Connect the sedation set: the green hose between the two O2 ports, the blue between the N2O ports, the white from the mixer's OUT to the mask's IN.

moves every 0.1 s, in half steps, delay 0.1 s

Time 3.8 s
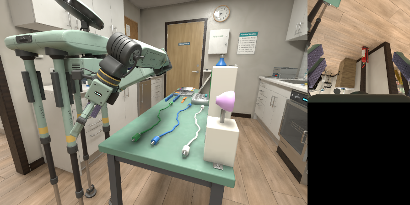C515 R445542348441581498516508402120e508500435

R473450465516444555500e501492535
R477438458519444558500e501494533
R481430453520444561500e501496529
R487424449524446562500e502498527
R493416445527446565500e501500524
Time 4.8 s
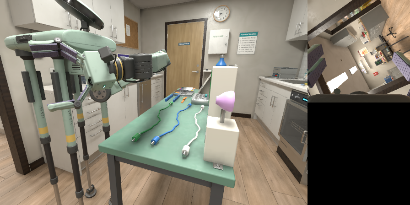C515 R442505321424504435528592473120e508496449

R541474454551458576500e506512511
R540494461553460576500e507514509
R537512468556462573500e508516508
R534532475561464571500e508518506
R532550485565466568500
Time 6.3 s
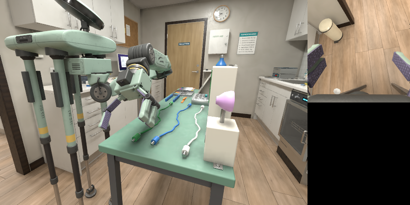C515 R485536329488571431414527543120e512507458

R565522566536490496500e501506513
R556518567534494497500e500504511
R548514568533496499500e500504511
R543510568530496500500e501504509
R535506560528498501500e501504507
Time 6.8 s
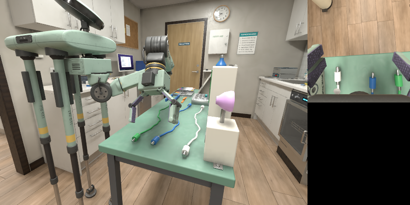C515 R498541345491588452412516544120e512509461

R528504557525500502500e500502506
R524502551521500502500e500504506
R522500546519500501500e500502506
R516498539516500503500e499498502
R513498531513502501500e499500502
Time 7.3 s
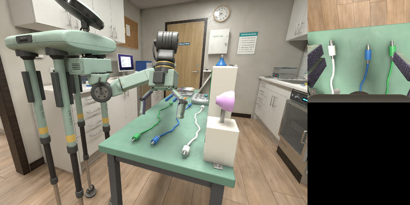C515 R504541360489595471411504546120e512511464

R510498524510502502500e500500500
R506500518
R502500510504500500500
hold
hold
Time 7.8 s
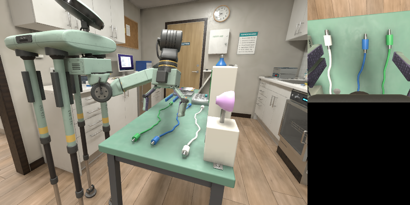C515 R506541365488597477412500547120e512511465

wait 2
R499502502500500500460
R497506503500500500460
R494512504500500500460
R493518506500500500460
R491524507500500500460
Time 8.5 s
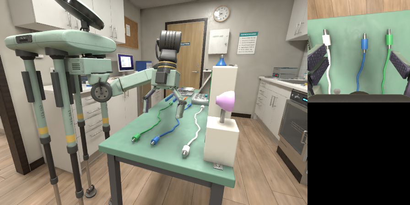C515 R505542365488597477412500547108e512511465

R490530509500500500460
R490532509500500500460
R491530507500500500460
R491524505500500500466
R494518504
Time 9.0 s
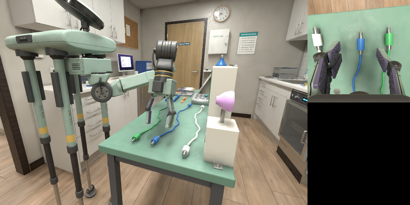C515 R503550367488597477412500547063e513515468

R498512504
R499506502
hold
hold
hold
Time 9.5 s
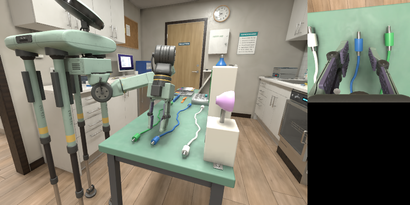C515 R502553368488597477412500547038e513517469

R500506500
R500514500e499500502
R500526500
R500532500
R500536500
R500534500
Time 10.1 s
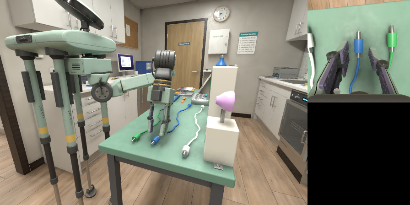C515 R502557368488597477412500547038e513519470

R500524500
R500514500
R500506500
hold
hold
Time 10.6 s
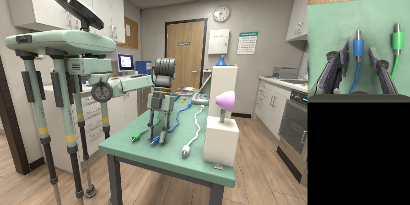C515 R502563368488597477412500547038e514522470

R500500500500500500462
hold
hold
hold
hold
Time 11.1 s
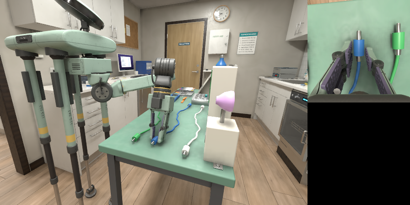C515 R502563368488597477412500547021e514522470

hold
hold
hold
hold
hold
R497492501
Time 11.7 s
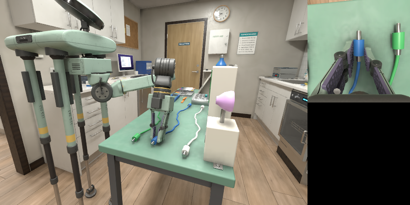C515 R502563368488597477412500547020e514522470

R494482504e497486503
R485468511500504500500e494480508
R473454519499506502500e493480512
R454450533499510502500e490480520
R438458545502516501500e488484528
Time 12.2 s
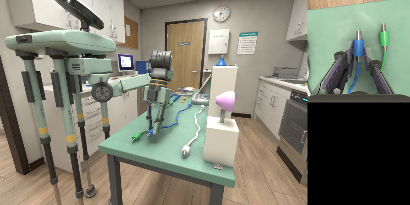C515 R497555371487596477413500549020e513519472

R424482553502518501500e491500533
R423508554502518501500e492512536
R435532546501516503500e493520532
R448546537501514503500
R467546523
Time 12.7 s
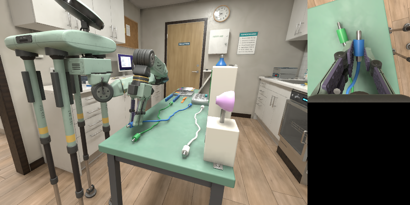C515 R479556384484597480422500562020e510519481

R485536511
R493524506500502500500
R497514501
R499506502500500500500
R500500500
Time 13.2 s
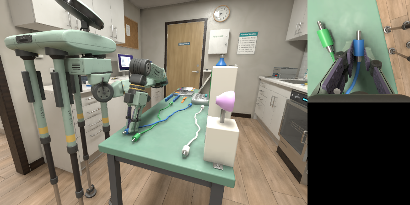C515 R476563386483597480423500564020e510524483

hold
hold
R500500500500500500514
hold
hold
hold
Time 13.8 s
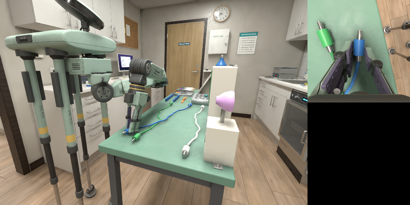C515 R476563386483597480423500564025e510524483

hold
hold
hold
hold
R500494500500500500512
R501482498
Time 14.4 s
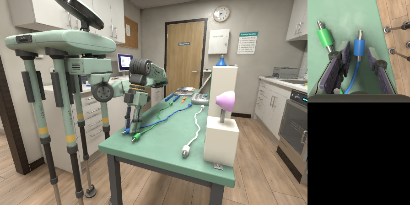C515 R476563386483597480423500564034e510524483

R506464496500498500500
R512448492500496500500e497468492
R527434481500492500500e498460484
R544426468498490499500e499456471
R565434454499488497500e503460462
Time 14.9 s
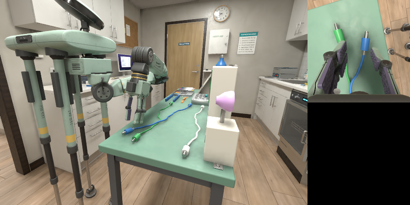C515 R480550383484597479421500561046e510518481

R580448443499486497500e507468453
R593470433498484499500e510478446
R600490427499484497500e511488442
R604508427499484497500e512498440
R600522431499484497500e511504442
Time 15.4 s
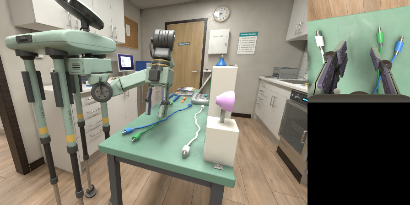C515 R505541365488597477413501549046e512511465

R589534442497486497500e511512453
R574542453498488495500e509516463
R553544466498490495500
R535540478499494497500
R520530489
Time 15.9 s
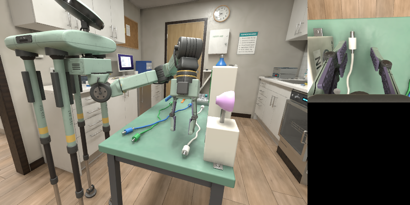C515 R522550354492597475409503540046e514514456

R510518496
hold
hold
hold
R502506501
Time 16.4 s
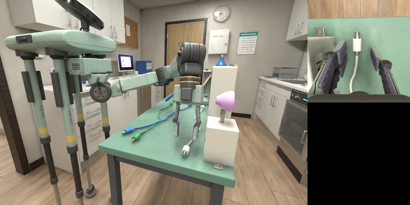C515 R524553353492597475408503540046e515516455

R504514500499500497500
R504522500
R503528499499502497500
R503532499500502500500e502512505
R500534500501502503490e502514505
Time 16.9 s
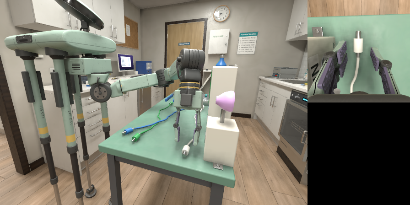C515 R525558353494596474409505541046e516519456

R497526501501500503500e503512499
R495518502502500505500e502512501
R495510502502500505500e502506496
R495504502503500503500
R497502501501500503500
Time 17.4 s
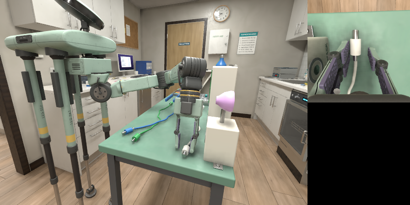C515 R524563353490597476409501541036e516521456

hold
R500500500
R500500500500500500464
hold
hold
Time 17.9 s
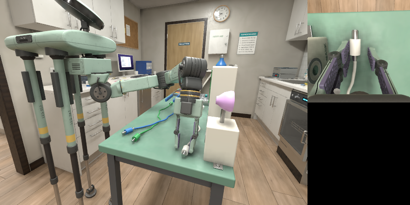C515 R524563353489597476409500541032e516522455

hold
hold
hold
hold
hold
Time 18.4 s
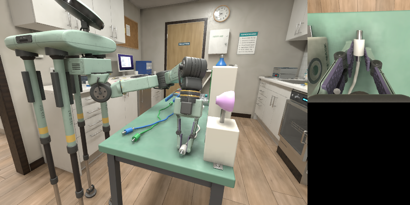C515 R524563353489597476409500541020e516522456

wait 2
R499494502500498500500
R499486502500496500500
R497476501500488500500
R497468501500480500500
R497460503500468500500
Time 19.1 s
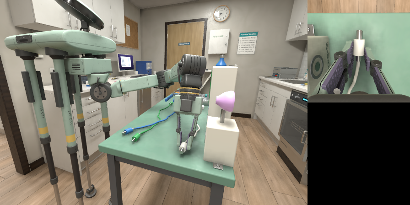C515 R523560354490597476407500537020e516520456

R497456503500458500500e489458511
R497456503500448500500e485448509
R497458503500442500500e484448508
R496460505500440500500e485456505
R493462506500442500500e493478497
